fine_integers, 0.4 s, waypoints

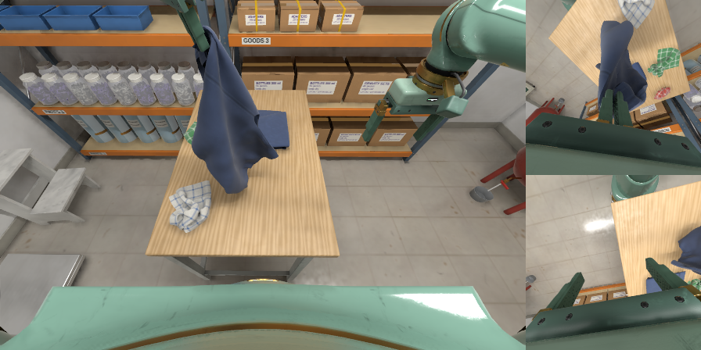R 427 -299 1222, 0 0 -100, -2 100 0, 110. L 548 127 1363, 16 -20 -97, 76 65 -1, 5. Base. Head 0 55. Camera 96 0 1534, 57 0 -82, 0 -100 0
42718,-29878,122214,-267,31368,24,11000,54786,12687,136319,12151,26357,-1707,498,0,0,0,-6,9587

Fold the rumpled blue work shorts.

42716,-29878,122228,-267,31366,24,11000,54178,11919,136458,9090,27465,-1363,0,-8,-1,0,5,9580
